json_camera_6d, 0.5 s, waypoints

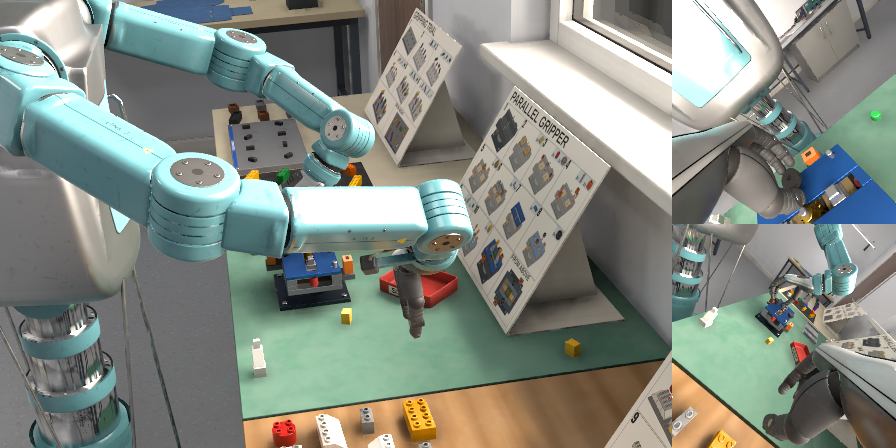R 101 127 1226, 6 90 42, -13 -41 90, 18, tips 15 24 124, 15 70 126, 6 43 74. L -84 35 1545, 1 90 44, 98 -10 17, 29, tips 15 -25 124, 24 -69 126, 6 -70 125. Base. Camera 773, -6 -90 -42
{"right": {"position": [0.101, 0.127, 1.226], "rotation": [-0.989, 0.110, -0.095, -0.132, -0.412, 0.901], "gripper": 0.018, "thumb": [0.015, 0.024, 0.124], "index": [0.015, 0.070, 0.126], "middle": [0.006, 0.043, 0.074]}, "left": {"position": [-0.084, 0.035, 1.545], "rotation": [-0.201, -0.428, 0.881, 0.980, -0.101, 0.174], "gripper": 0.029, "thumb": [0.015, -0.025, 0.124], "index": [0.024, -0.069, 0.126], "middle": [0.006, -0.070, 0.125]}, "base": [0.000, 0.000, 0.000]}

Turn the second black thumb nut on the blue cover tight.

{"right": {"position": [0.101, 0.127, 1.226], "rotation": [-0.989, 0.110, -0.095, -0.132, -0.412, 0.901], "gripper": 0.018, "thumb": [0.015, 0.023, 0.124], "index": [0.015, 0.070, 0.126], "middle": [0.006, 0.044, 0.074]}, "left": {"position": [-0.085, 0.033, 1.545], "rotation": [-0.952, -0.088, 0.292, 0.302, -0.384, 0.872], "gripper": 0.029, "thumb": [0.015, -0.025, 0.124], "index": [0.024, -0.069, 0.126], "middle": [0.007, -0.070, 0.125]}, "base": [0.000, 0.000, 0.000]}
